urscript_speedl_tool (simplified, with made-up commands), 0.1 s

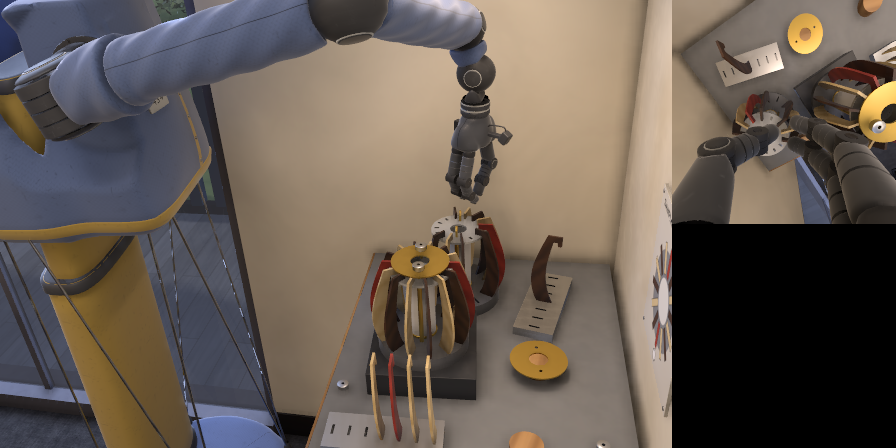R 229 727 1335, -2 100 -1, -73 -2 -68, 11, tips 0 -18 177, 15 16 178, -15 16 178. Base. Camera 1071, -5 51 86, 100 10 0

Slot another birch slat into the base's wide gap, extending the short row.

speedl(in_tool([0.092, 0.280, -0.006, 0.02, -0.01, 0.63]), a=5)
rq_move(235)
set_thumb([0.000, 0.000, 0.000])
set_index([0.000, 0.000, 0.000])
set_middle([0.000, 0.000, 0.000])
set_base([0.000, 0.001, 0.01])
